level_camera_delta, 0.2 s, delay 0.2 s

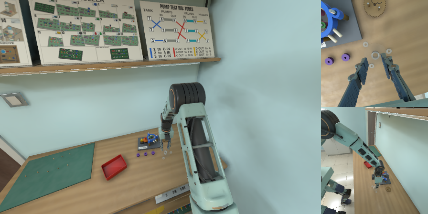R 36 681 535, 0 100 0, 98 0 19, 37. Base. Camera 1535, 0 52 85, 100 0 0

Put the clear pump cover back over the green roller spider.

R503523498500503500501
